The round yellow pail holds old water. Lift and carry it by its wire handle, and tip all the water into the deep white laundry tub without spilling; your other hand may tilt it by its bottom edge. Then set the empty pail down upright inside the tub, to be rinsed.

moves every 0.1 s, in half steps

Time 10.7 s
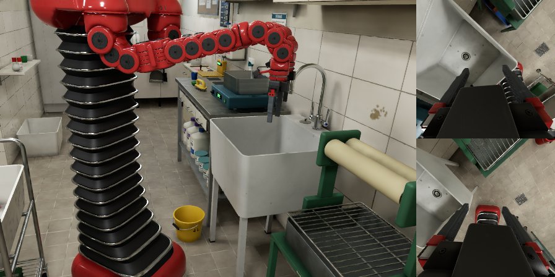C521 R568592548500600500451500413080e518522552 L590594613500600500451500413080e546526636

R492498500 L496498500
R494490504500500498500e495496490 L502504502500498496500
R495480508502498496500e491490479 L510512503500494492500
R497470512504498494500e488490475 L516520505497490490500e496528502
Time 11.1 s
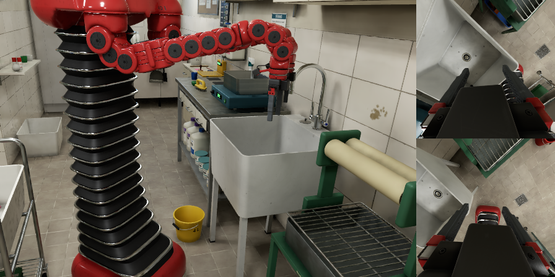C521 R568591549501600500451501413080e518521551 L591595613502600500453501412080e545527637

R497466514503496492500e487494481 L518522507495488488500e496538506
R499466516503496492500e491498491 L518524507495488486500e492552504
R499468516503496492500e491500491 L521520511497488486500e490558499
R501468516503498492500 L522518507497490484500e489574481
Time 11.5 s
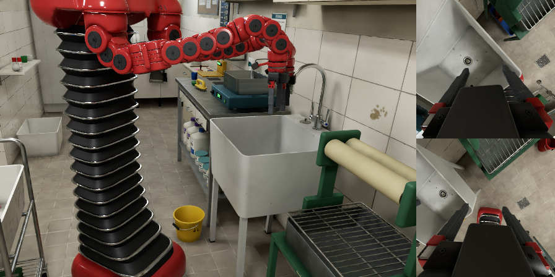C521 R569585553507600502454505412080e516521548 L595600615510600498459502409080e544535638

R499470516503498492500 L522518507495490484500e488588463
R501462518505496490500e492482495 L521524515493484484500e479598445
R503454522505494488500e487468491 L518532527493478482500e474594439
R506450526505494488500e488468493 L516536533493476480500e471582446
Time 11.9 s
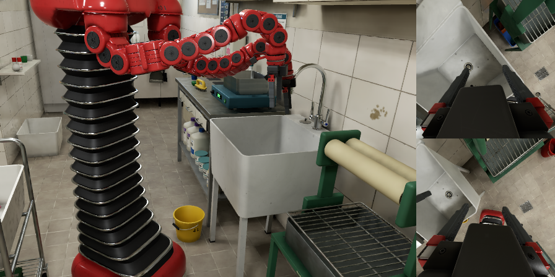C521 R570578556513599505456510411080e513519547 L600604618520598494469501405080e540550630

R504448528507494488500 L514536537493476478500e469570452
R508436534507494484500 L517536551488470473500e463572454
R512422539509492477500e486480497 L516538569484462467500e461584456
R515416543510490475500e482470493 L505536586480456463500
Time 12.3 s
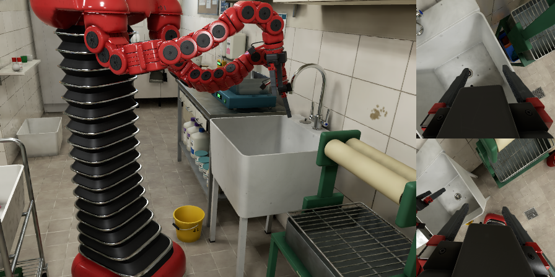C521 R573567562523597510461518410080e511516547 L603611627537592491487495401080e533563622

R513420541510490475500 L494530597478454463500
R512424539510490475500e492484497 L483518605476454463500e453580511
R512426539508490475500e490488499 L473510612474454464500e451572523
R514432533509492477500 L463500617472452464500e450562531
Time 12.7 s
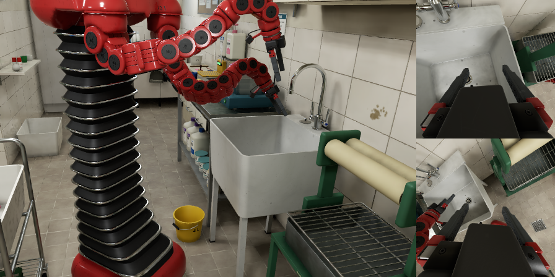C521 R575554569536592517470528409080e508513546 L599616646559580490512479403080e525577623

R512438531509492479500 L451496619470452466500e446552535
R512442529509492479500 L442492624468452468500
R510446527509492479500 L434488626466452470500e451538547
R510452525509492479500 L426486629464452472500e453532551
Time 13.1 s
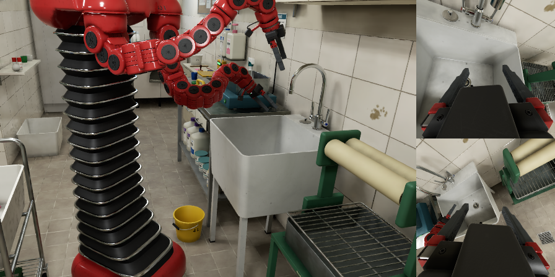C521 R578544575546586523479536409080e507511546 L589615667575566495533456417080e515585629

R509456523507492482500 L418484627464452472500e451536553
R509460521507492484500 L410484626464452474500e449536553
R509462519507494484500 L404486624464450476500e449538555
R507464518507494484500 L399486621463450478500e442548560
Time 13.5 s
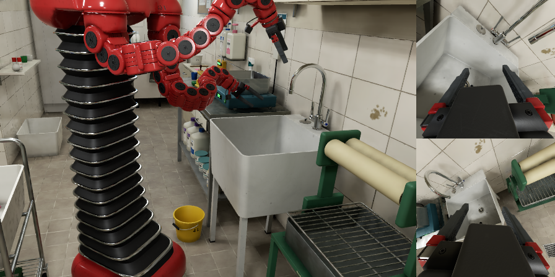C521 R580537579553580529486541410080e506512546 L573613690584553506546434441080e506591639

R507466516507494484500 L395490615463450478500e424570569
R507470514507494486500 L389492609463450478500e406580570
R507472514505494486500 L386498603463450480500e404572562
R505474514505496488500 L384502595463450482500e407556548
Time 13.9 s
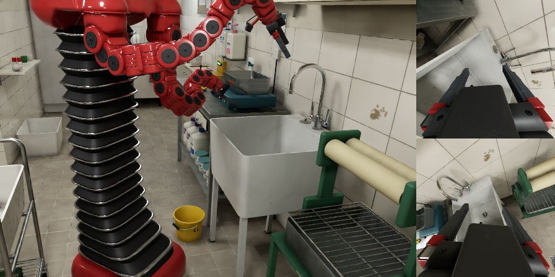C521 R582532581559574533494545411080e506513546 L553613709586546521550418474080e491604651

R505474512505496488500 L383506589463450482500e418542535
R505476512505496488500 L381512582463448482500e421538521
R505478512505496490500 L378518576465448482500e425532511
R505478510503496490500 L380522568465446484500e422530501
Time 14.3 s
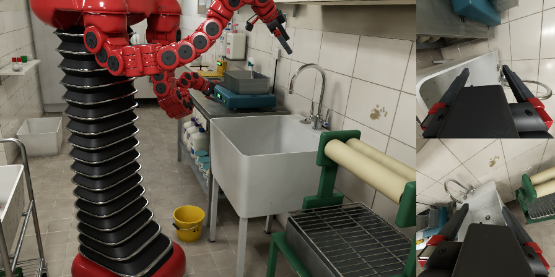C521 R583528584563569537498548413080e506514546 L532615724582543538544410508080e477611656

R505478510503496490500 L379528560465446486500e421528493
R505480510503496490500 L381538548465444486500e417528483
R505480510503496492500 L380542540467444488500e414526473
R503480510504496494500 L381552527469444488500e407520462
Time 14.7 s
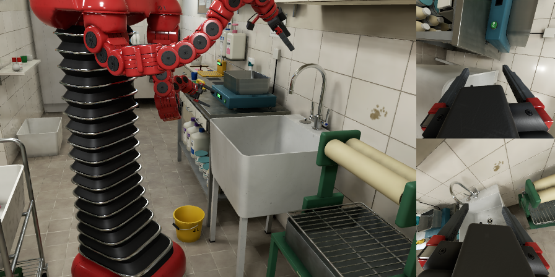C521 R585525586565565540503550413080e506515546 L512622732570547554528413540080e462616654

R502482508504496494500 L383558519469442488500e409514454
R502480508504498494500 L386568505469442490500e414508441
R502482508504498494500e506506508 L389576493471442490500e440504432
R503480510502498494500 L393584481473442492500e477506419
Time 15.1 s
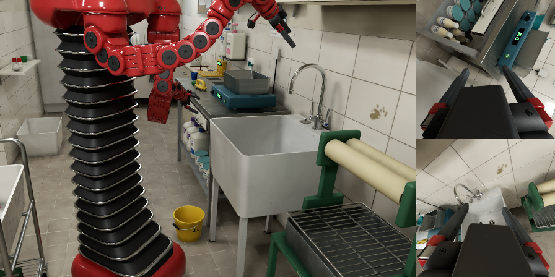C521 R586522587567561542506552415080e506514546 L492635733552554566504421561080e448618645

R503480510502498494500 L394592471473440492500e510510411
R503482510502498496500 L397604456473438492500e530512406
R503480510 L398608446476438494500e540512405
R501478510502500498500 L406618432478440493500e548510405
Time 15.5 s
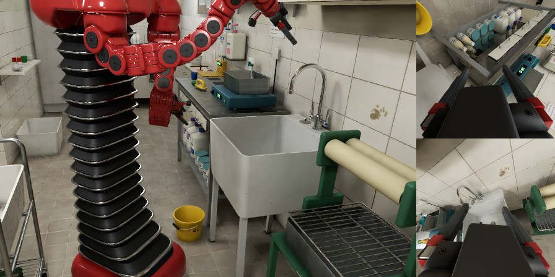C521 R587519589567560543508552415080e507513547 L474653725530562572475432569080e451619629

R501478510502500498500 L411622423480442495500e557508410
R501478510502498498500 L421626415480444495500e565506420
R501480510502498498500 L430620412482448497500e570502430
R500484508 L443608417484454499500e569500444
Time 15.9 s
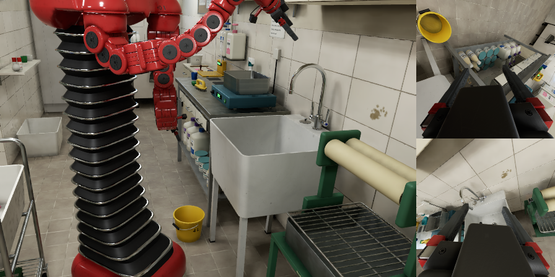C521 R587516591568559545510553416080e507509547 L461674711509570571450441564080e460621615

R499486508e505496510 L455594427488462499500e560500460
R498488506e509500513 L468572442490472501500
R496490506 L477552457494480500500
L486528475496488500500
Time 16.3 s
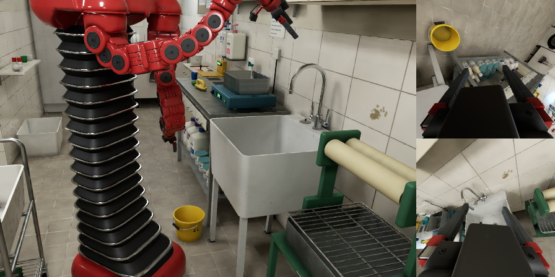C521 R588515592568559545510553416080e508509549 L456686701497573568440444557080e468621609

L491512489
hold
hold
hold
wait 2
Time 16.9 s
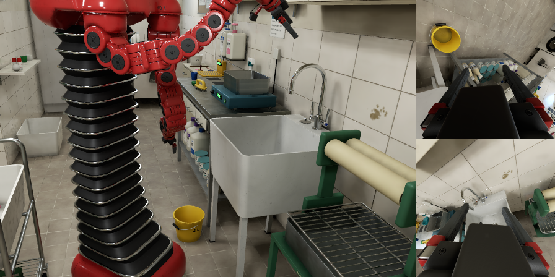C521 R587514592568558545510553416080e508509549 L455687701496574568439445557080e470621609

hold
R494494498
L498498500
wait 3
R498502500 L498502500
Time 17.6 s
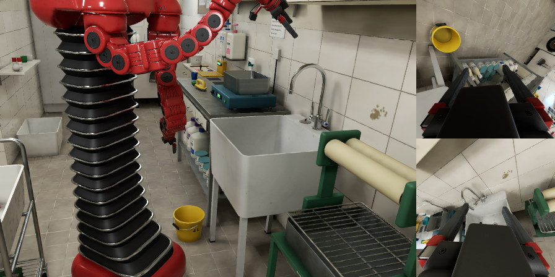C521 R587514592568558545510553416080e508509549 L455687701496574568439445557080e470621609

R498510500e502514500 L498510498e500510498
R496520500e502524500 L498520498e500522498
R496530502e500536500 L498532498e502534498
R498540500e500544500 L498542500e502544500
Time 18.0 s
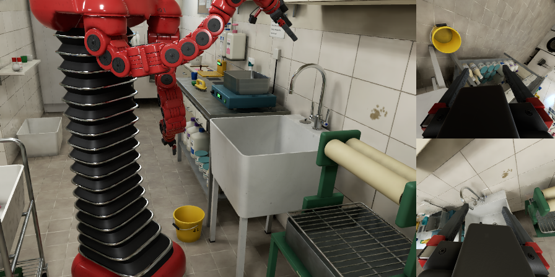C521 R587517592568558545510553416080e508512549 L455691700496574568439445557080e469624609

R498552500e502554500 L498554500e500552500
R498562500e502566500 L498562500e498556502
R496558500e502562500 L498558500e498554500
R496550500e500554498 L498552500e500552500
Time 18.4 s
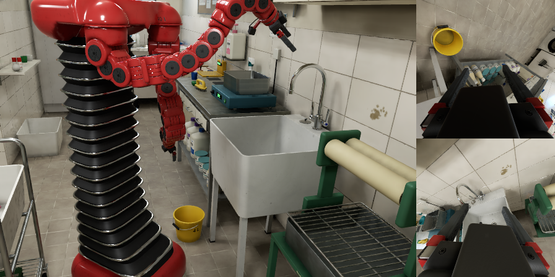C521 R587528592568558545510553416080e508523550 L455701700496574568439445557080e469634609

R496546500e500548498 L498548500e502550500
R496546500e500550498 L498548500e502550500
R498546498e500548498 L498546500e502548500
R498548500e500550498 L498548500e502550500
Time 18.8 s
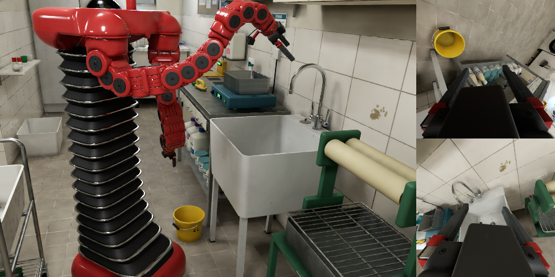C521 R587537592568558545510553416080e508532550 L455710700496574568439445557080e469643609

R498546500e500548498 L498546500e502550500
R496548500e500552498 L498550500e502552500
R496548500e500554498 L498552500e502552500
R498548500e500552498 L500550500e502550500
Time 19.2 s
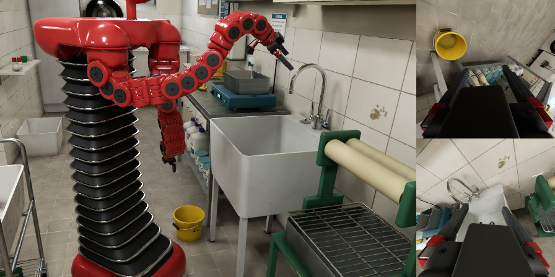C521 R587546592568558545510553416080e508541550 L455719701496574568439445557080e469652609

R498548500e502552500 L500550500e502550500
R498546500e500550498 L498546500e502548498
R496548500e500550498 L498548500e502550498
R496548500e500550498 L498548500e502550498
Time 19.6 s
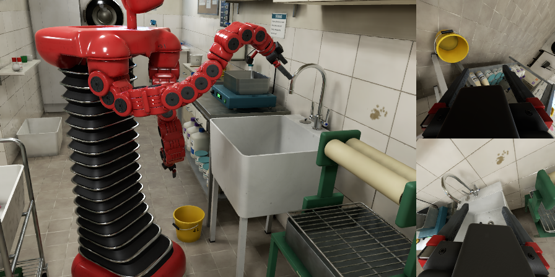C521 R587555592568558545510553416080e508550550 L455728701496574568439445557080e469661609

R498550500e500554498 L500552498e502552500
R498548500e502552500 L498550498e502550500
R498548500e502550498 L498550500e502550500
R496544500e500548498 L498546500e502548500
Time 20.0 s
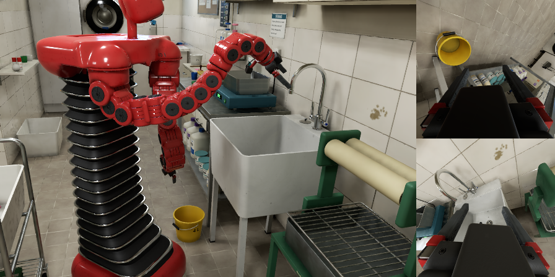C521 R587564592568558545510553416080e508559550 L455737700496574568439445557080e469670609

R496544500e500548498 L500546500e502548500
R498544500e500548498 L500544500e502548498
R498544500e500546498 L498544500e502548498
R498536500e500538498 L498538500e504546498
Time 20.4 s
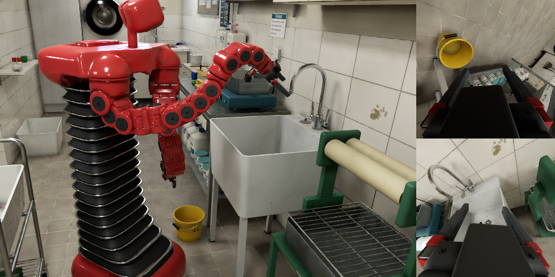C521 R587572592568558545510553416080e508567550 L455745700496574568439444557080e469678609

R498526500e500528498 L498528500e504534498
R496514500e500518498 L500516500e504520500
Re498508496
hold
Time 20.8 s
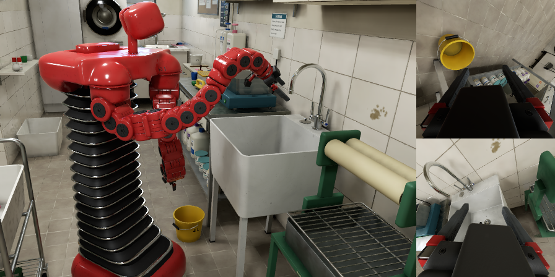C521 R587576592568558545510553416080e508571549 L455749700496574568439445557080e469683609

hold
hold
L498502500
R498504500 L498506500
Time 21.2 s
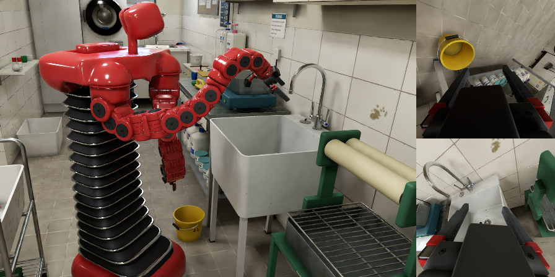C521 R587576592568558545510553416080e508570549 L455749701496574568439445557080e469683609

R498512500e502516500 L498514500e500514500
R498524500e502528500 L500524500e502524500
R498534500e502538500 L500534498e502536498
R498544500e502548500 L500544498e502544498
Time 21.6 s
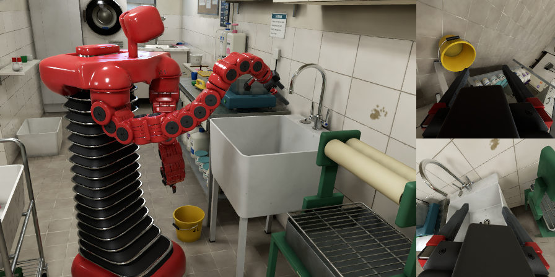C521 R587581592568558545510553416080e508575549 L455754700496574568439445557080e469687609

R498554500e502558500 L498556500e500552500
R498556500e502562500 L498558500e498554502
R498552500e500556500 L498554500e498552500
R498550500e500554498 L500552500e500552500
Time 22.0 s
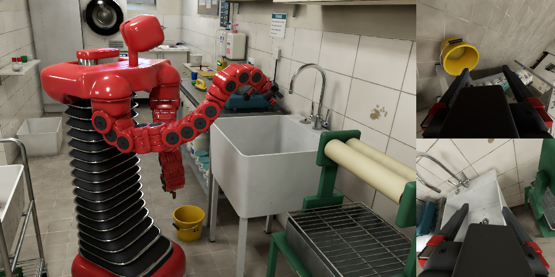C521 R587591592568558545510553416080e508585550 L455764700496574568439445557080e469696609

R498550500e500552498 L500550500e502552500
R498550500e500554498 L498552500e502552500
R498546500e500550498 L498548500e502550500
R496548500e500552498 L498548500e500550500
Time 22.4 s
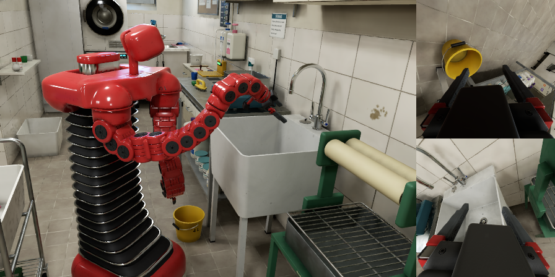C521 R587600592568558545510553416080e508594550 L455773700496574568439445557080e469705609

R496546500e500550498 L500546500e502548500
R498546498e500550498 L500546500e502548500
R498546500e502550498 L500548500e502550500
R498546500e500550500 L498548500e500550500
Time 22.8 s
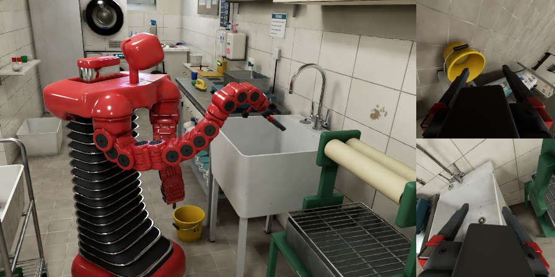C521 R587609592568558545510553416080e508603550 L455782701496574568439445557080e469714609

R498548500e500552500 L498550500e500550500
R498546500e500550498 L498548500e500550500
R498548500e500550498 L500548500e502550500
R498548500e500550498 L500548500e502550498
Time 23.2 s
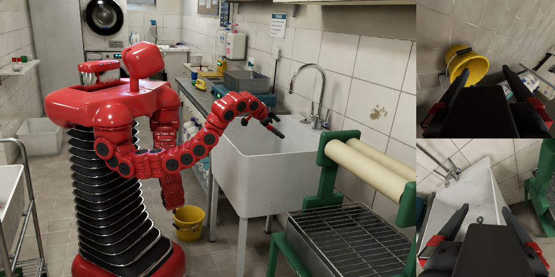C521 R587618592568558545510553416080e508612550 L455791701496574568439445557080e469723609

R498548500e500550498 L500548498e502550498
R498548500e500552500 L500550498e500550500
R498546500e500550500 L500548500e502548500
R498546500e500552500 L498550500e500550500
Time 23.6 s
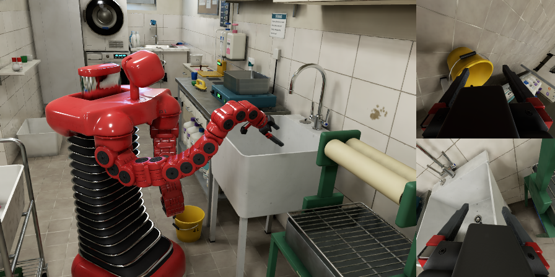C521 R587627592568558545510553416080e508620550 L455800700496574568439445557080e469732609

R498546500e500550498 L498548500e502550500
R498548500e500552498 L498548500e500550500
R498544500e500548498 L500544500e502548500
R498536500e500540498 L500538500e504544498
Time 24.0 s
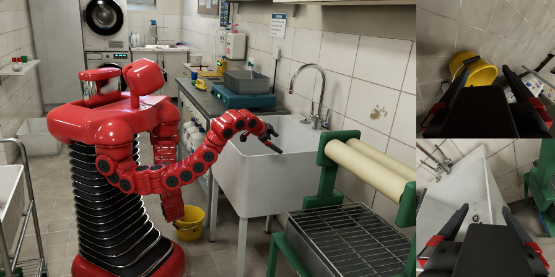C521 R587635592568558545510553416080e508629550 L455808700496574568439445557080e469740609

R498526500e498528498 L500528500e504536498
L500516500e504522498
Le502508500
hold
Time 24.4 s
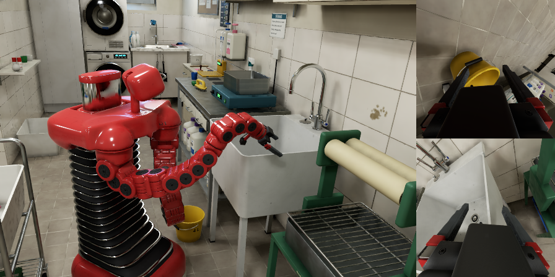C521 R587638592568558545510553416080e508632549 L455811700496574568439445557080e469745608

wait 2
R498500500
L500500500500500500492
L502506500
L506518502
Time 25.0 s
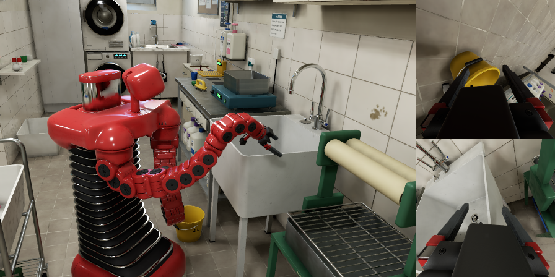C521 R587638592568558545510553416080e508632549 L455811701496574568439444557080e470745609

L512538507500500498500
L517558513500498496500
L520574525500494492500
L522590533497490488500
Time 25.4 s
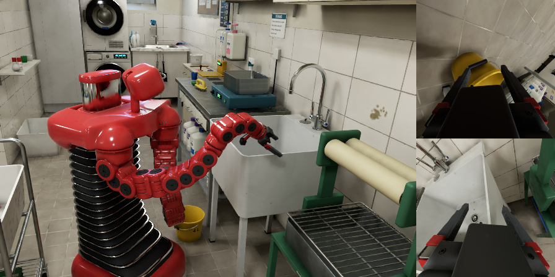C521 R587638592568558545510553416080e508633549 L458821703497574568437446556072e470749613

L519588541497490488500
L513578541497492490500
L504560540
L500546534
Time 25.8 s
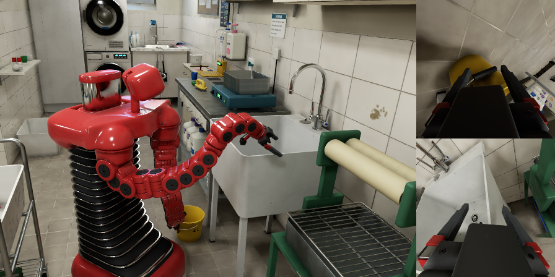C521 R587638592568558545510553416080e508633549 L460835710497574567432450553072e469756624

L499520522500504504500
L497488514503508510500
L500464500503516518500
L500448498504520526500
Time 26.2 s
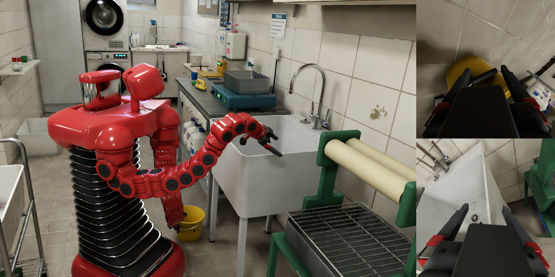C521 R587638592568558545510553416080e508633549 L460836713497574567437446556072e469757626

L498436502506524532500
L500434502508526534500
L504434500508526536500
L508434501508526536500
